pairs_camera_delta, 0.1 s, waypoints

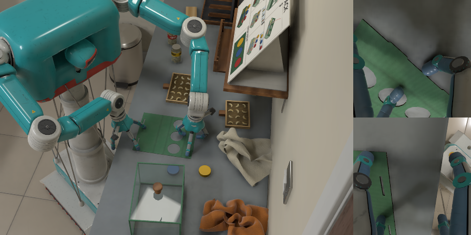R -191 79 1790, 20 66 72, -56 -53 64, 126, tips 0 -74 123, 72 0 123, 0 72 123, -75 0 122. L 57 76 1790, -10 62 78, 98 20 -4, 40, tips 0 27 111, 95 0 110, 0 -26 111, -95 0 110. Base. Camera 1419, 0 -64 -76

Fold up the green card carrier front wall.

R: position x=-4 y=+5 z=+6 rotation rx=+0.9 ry=-1.9 rz=+1.4 grip=-7 thumb thumb_x=+0 thumb_y=+11 thumb_z=+4 index index_x=+0 index_y=+0 index_z=+0 middle middle_x=+0 middle_y=+0 middle_z=+0 ring ring_x=+14 ring_y=+0 ring_z=+5 | L: position x=-3 y=+2 z=+2 rotation rx=-0.5 ry=-0.1 rz=-0.8 grip=+1 thumb thumb_x=+0 thumb_y=+1 thumb_z=+0 index index_x=+2 index_y=+0 index_z=-1 middle middle_x=+0 middle_y=+0 middle_z=+0 ring ring_x=-2 ring_y=+0 ring_z=-1 | base forward=+1 left=+0 turn_left=+0.0
